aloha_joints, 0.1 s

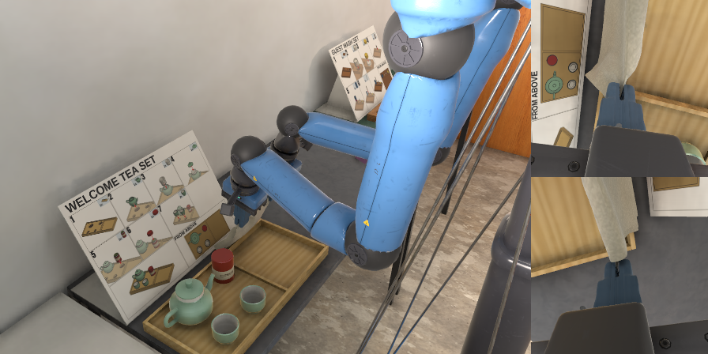R joints -29 6 98 -4 -92 -62, 474 -16 141, 23 5 -97, 97 0 23, 2. L joints -11 -1 106 6 -91 -79, 472 113 141, 22 -16 -96, -97 -1 -23, 3. Torso joints 806. Base. Camera -107 866 863, 47 -70 -54, -83 -56 1
[-0.193, -0.012, 1.849, 0.111, -1.582, -1.375, 0.03, -0.504, 0.108, 1.718, -0.069, -1.604, -1.083, 0.02, 0.806, 0.000, 0.000, 0.000]

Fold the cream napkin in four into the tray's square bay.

[-0.214, -0.109, 1.874, 0.100, -1.467, -1.367, 0.05, -0.544, 0.020, 1.748, -0.097, -1.512, -1.041, 0.04, 0.806, 0.000, 0.000, 0.000]
